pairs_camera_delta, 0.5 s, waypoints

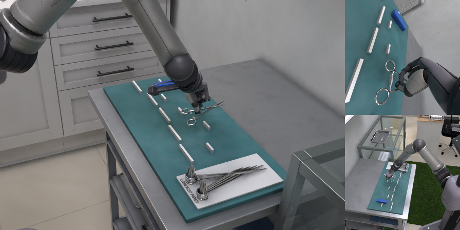R 75 -9 1104, 28 86 43, 23 -49 84, 0, tips 14 33 89, 16 43 91, 6 38 52, -9 36 48. Base. Camera 664, 3 -83 -55

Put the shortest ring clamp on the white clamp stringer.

position x=+5 y=+55 z=-110 rotation rx=-1.1 ry=-5.6 rz=+4.0 thumb thumb_x=+3 thumb_y=+14 thumb_z=-8 index index_x=+3 index_y=-12 index_z=-9 middle middle_x=+0 middle_y=+0 middle_z=+0 ring ring_x=+0 ring_y=+1 ring_z=-1 | base forward=+0 left=+0 turn_left=+0.0
